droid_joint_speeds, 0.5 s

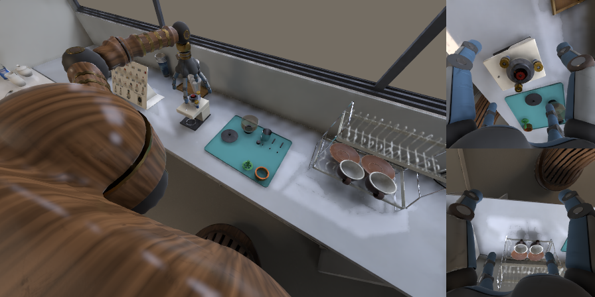R joints 102 97 -63 135 115 -104 -15, 365 -468 1303, 0 0 -100, 61 79 0, 195, tips 0 -110 179, 109 0 179, 0 109 179, -109 0 179. L joints 75 93 -93 81 93 -88 -150, 651 667 1118, 0 0 -100, 90 43 0, 192, tips 0 106 180, 111 0 178, 0 -106 180, -111 0 179. Torso joints 420. Base. Camera 93 42 1653, 47 33 -82, 57 -82 0

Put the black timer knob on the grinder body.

[0.00, 0.00, 0.00, 0.00, 0.00, 0.00, 0.00, 0.00, 0.000, 0.000, 0.000, 0.000, 0.000, 0.000, 0.000, 0.000, 0.000, 0.000, 0.000, 0.000, 0.00, -0.01, 0.00, 0.05, -0.01, 0.00, 0.06, 0.03, 0.000, -0.017, 0.000, -0.012, 0.000, 0.001, 0.000, 0.010, 0.000, 0.012, 0.000, 0.001, 0.000, 0.000, 0.000, 0.000]
